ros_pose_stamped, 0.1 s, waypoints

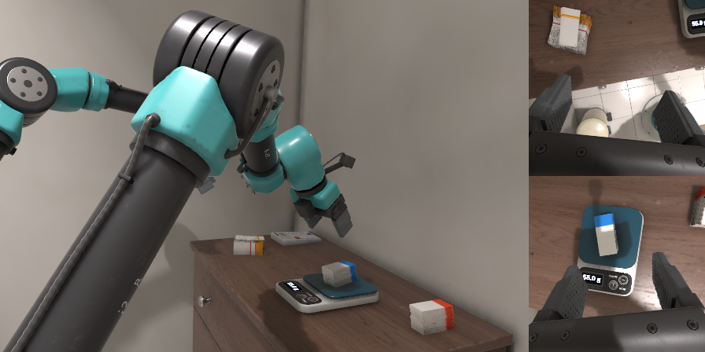R 730 -71 1138, 58 -7 -81, -13 -99 0, 74. L 721 319 1171, 40 -39 -83, -68 -73 1, 94. Camera -21 -565 1353, 73 67 -13, 68 -74 4
right_pose: {position: {x: 0.7296, y: -0.0711, z: 1.1379}, orientation: {x: 0.950, y: -0.061, z: 0.307, w: 0.018}}
right_gripper: {position: 0.0742}
left_pose: {position: {x: 0.7211, y: 0.3187, z: 1.1707}, orientation: {x: 0.890, y: -0.351, z: 0.270, w: 0.112}}
left_gripper: {position: 0.0940}

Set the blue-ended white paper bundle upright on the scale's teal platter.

right_pose: {position: {x: 0.7031, y: -0.0770, z: 1.1640}, orientation: {x: 0.956, y: -0.061, z: 0.288, w: 0.017}}
right_gripper: {position: 0.0940}
left_pose: {position: {x: 0.7216, y: 0.3184, z: 1.1703}, orientation: {x: 0.890, y: -0.351, z: 0.270, w: 0.111}}
